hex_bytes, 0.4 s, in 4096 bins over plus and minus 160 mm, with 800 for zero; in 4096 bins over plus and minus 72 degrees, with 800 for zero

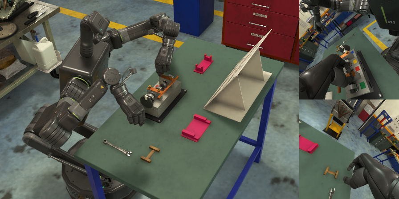R -127 1068 1063, 0 100 0, 73 0 -68, 10, tips 15 29 125, 15 65 126, 6 44 74, -10 40 66, -21 39 59. L -22 1127 1455, 0 100 1, 43 0 90, 4, tips 15 -34 125, 16 -60 125, 7 -45 63, -10 -43 56, -22 -42 51. Camera 2119, -5 67 74, 100 7 0

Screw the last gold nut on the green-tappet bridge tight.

8047FB7FD800800800E4980080080080080080080080080080080080080080080080A8078097FF7FC316EA280682D8037FF7EC80280180080E80080080080A80080E
